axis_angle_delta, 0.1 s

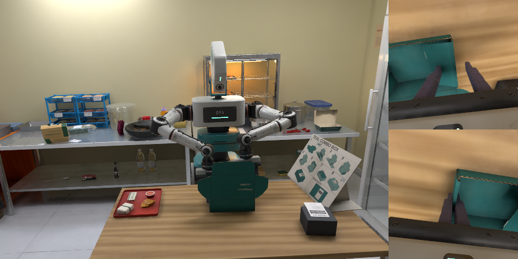R 513 -103 27, 20 0 -98, 3 100 0, 6. L 520 107 81, 21 10 -97, 0 100 10, 64. Base. Camera 1769 -197 768, -96 2 -27, 3 100 -3

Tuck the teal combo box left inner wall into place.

right position: 0.0 0.1 0.0; rotation: 0.75 -0.64 0.15 0.2; gripper: 0.7
left position: 0.1 0.2 -2.5; rotation: 0.32 -0.94 0.11 6.3; gripper: 5.6
base: 0.0 0.0 0.0
